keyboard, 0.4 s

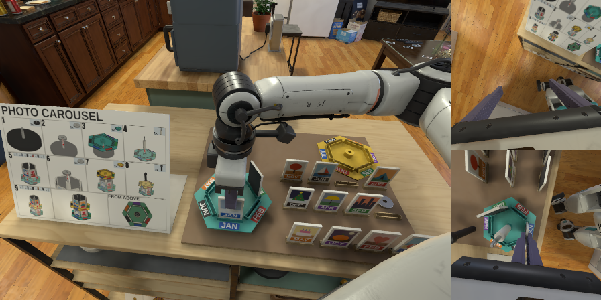R 12 425 278, -1 100 1, -11 1 -99, 5. L -472 173 58, 0 100 0, 90 0 44, 128. Base. Head -26 44. Camera 1349, 0 69 72, 100 0 0

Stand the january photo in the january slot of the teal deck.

R> z15
